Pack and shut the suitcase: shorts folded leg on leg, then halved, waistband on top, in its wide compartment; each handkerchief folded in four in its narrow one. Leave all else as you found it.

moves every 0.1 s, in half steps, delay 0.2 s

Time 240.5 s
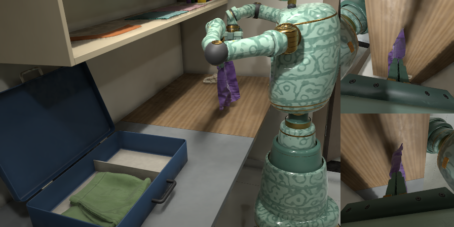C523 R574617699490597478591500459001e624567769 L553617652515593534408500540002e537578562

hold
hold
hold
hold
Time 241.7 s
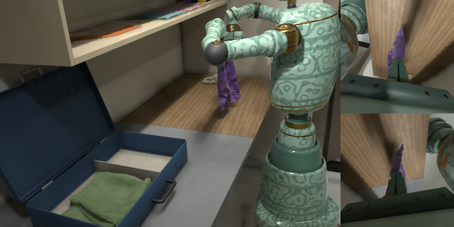C523 R574617699490597478591500459001e624567769 L553617652515593534408500540002e537578562

hold
hold
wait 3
R500514500500498500500 L500514500
R500530500 L500530500500502500500
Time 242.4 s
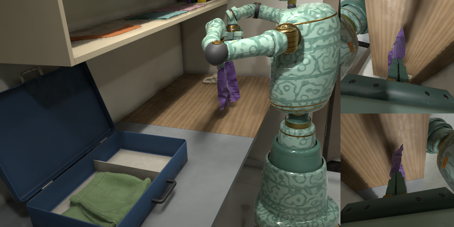C523 R574617699490597478591500459001e624567769 L553617652515593534408500540002e537578562

R498540501 L498540501
R496544502 L495542503
R491544504 L489540505
R482540509 L484538508
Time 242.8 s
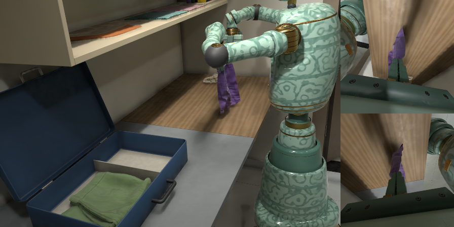C523 R573624699491597478592500460001e623572769 L552624652515593534409500541002e537583562

R475536512 L474538510
R469534515 L468536513
R463532515 L463532515
R459530517501500502500 L459528517
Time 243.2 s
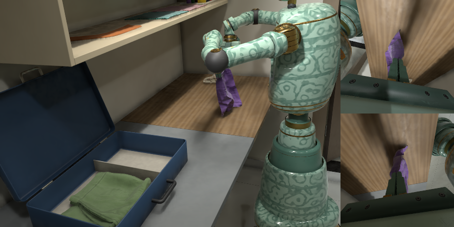C523 R568633702491597478592499460001e622578768 L547633654515593534409500541002e537588563

R458530518 L458528518
R458528518 L458528518
R459528517 L458528518
R459530517 L458528518
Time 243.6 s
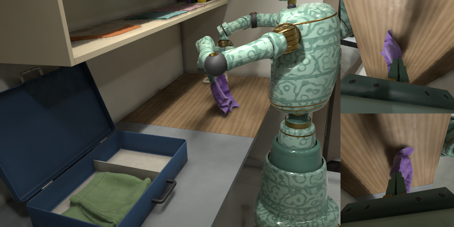C523 R560639705491597478592500460001e618583766 L539639658515593534409500541002e536592568

R459530517 L459530517
R462530518 L463530515
R466532516 L466532516
R467534514 L467532515
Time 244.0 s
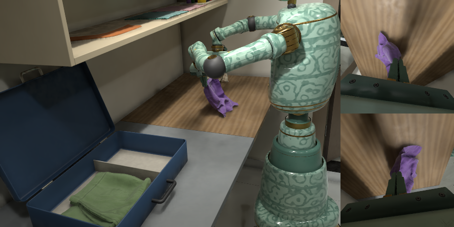C523 R551646709491597478592500460001e615587763 L530646661515593534409500541002e536595573

R468532513 L468534513
R473532513 L472532511
R478530510 L477530508
R484528508 L484528508
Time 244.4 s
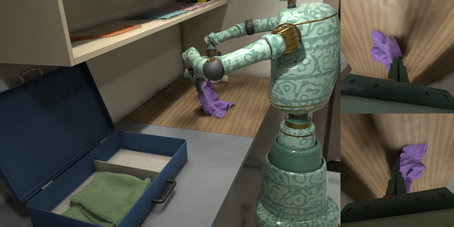C523 R544653713491597478592500460001e612592760 L523653665515593534409500541002e536599578

R489522505 L487522506
R494518501 L493516503
L498510501
R500502500
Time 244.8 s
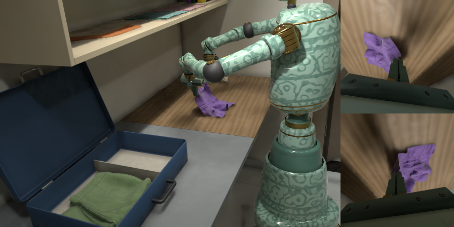C523 R540659714490597478592500460001e610595758 L519659666515593534409500541002e536602580

hold
hold
hold
R489490510503500505500 L488488503504500505500
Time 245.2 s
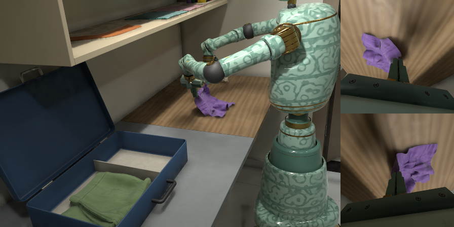C523 R540660714490597478592500460001e610595758 L519660666515593534409500541002e536602580

R477482517505500511500e497486504 L475480508507498510500
R471480518506500513500 L468480511506498513500
R469484515506500513500 L466486512504500514500
R467492514506500513500 L467492514506500513500
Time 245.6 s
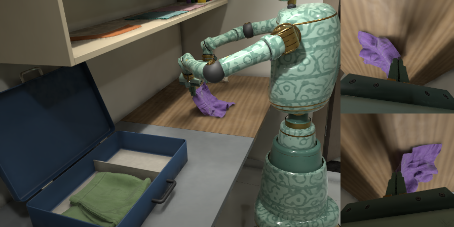C523 R536657717485597481591507460001e610593758 L515657668509592537409493540002e536602580

R467498514504500514500 L467496514506500513500
R468506513504500514500 L470506512506500513500
R472514511505500511500 L473514513505500511500
R482524509503500507500 L480522509503500507500
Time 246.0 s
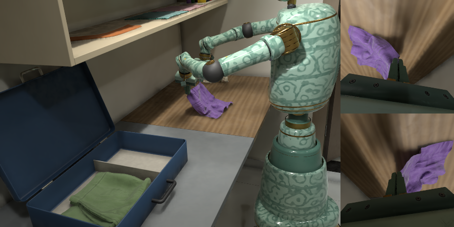C523 R529657720476596484590516461001e609594757 L507656671501591541410484540002e536602582

R489526505503500505500 L487524506503500505500
R495516503 L496516502
L500506500
hold
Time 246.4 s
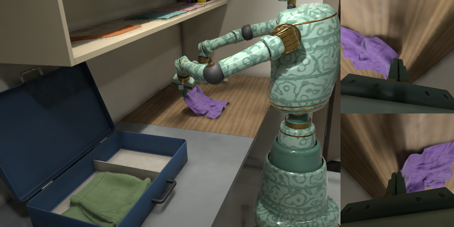C523 R526661721472595486590521461001e608597755 L504661672498590543410479539002e537605584

hold
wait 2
R514506496501500502500 L512504497499500503500
R529512491502502504500 L524510491500500504500
R540512486502502508500 L538512486502500508500
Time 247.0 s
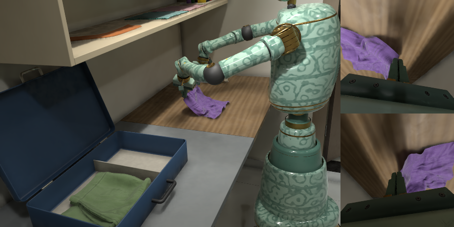C523 R527662721472595486590521461001e609597756 L505662672497590542411479539002e537606584

R547506482502500508500 L545508483502500510500
R552504480504498509500 L549504481504500509500
R554504479505500511500 L551504480505500511500
R554506479506500513500 L552506480506500513500
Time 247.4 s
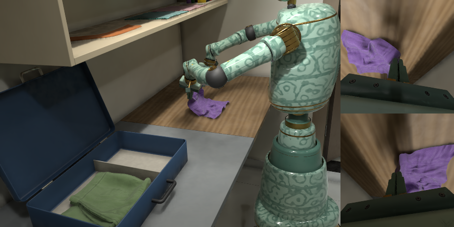C523 R537664717465593489588529461001e616599761 L515664668490589545412471538002e539608575

R554510479506500513500 L552510480506500513500
R554516479506500513500 L551514480506500513500
R552522480506500513500 L549520481506502513500
R551526480506498513500 L545526483506500513500
